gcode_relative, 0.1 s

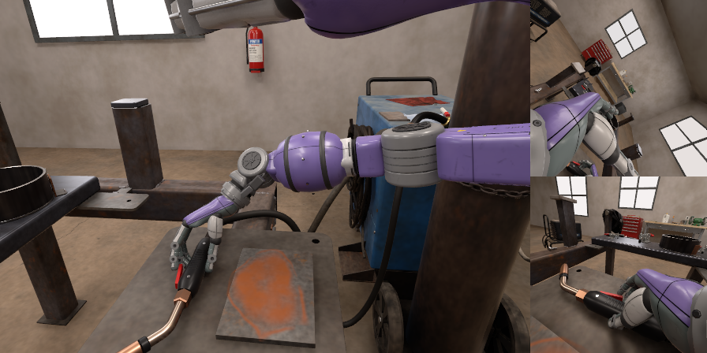R 714 -346 25, 1 48 -88, 98 15 9, 38, tips 15 30 127, 21 93 125, 4 74 124, -15 71 120. L 526 -62 462, 34 -94 4, -93 -33 15, 96, tips 15 12 123, 21 -106 124, 4 -106 125, -13 -107 122. Camera 519 119 410, 12 -91 -39, -99 -12 -2

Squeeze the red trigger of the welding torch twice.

T1 G91 G1 X0.0 Y0.0 Z0.0 A0.0 B0.0 C0.0 S23.8
